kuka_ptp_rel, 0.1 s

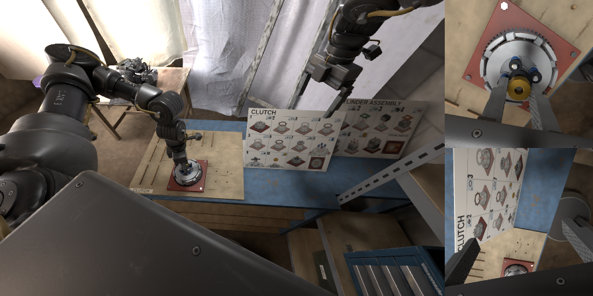R joints 134 -5 -139 74 -49 56 -144, 590 -66 402, 0 0 -100, -71 -70 0, 110. L joints 98 51 -119 134 -70 -12 -61, 367 323 121, 0 0 -100, -77 -63 0, 29. Torso joints 785. Base. Head 24 52. Camera 118 31 674, 56 25 -79, 41 -91 0

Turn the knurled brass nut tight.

R: PTP_REL {A1 -0.02, A2 0.01, A3 0.03, A4 0.04, A5 0.00, A6 -0.06, A7 0.03}
L: PTP_REL {A1 -0.32, A2 -0.36, A3 0.37, A4 -0.02, A5 -0.64, A6 -0.10, A7 -10.84}
L: GRIP(0.0)
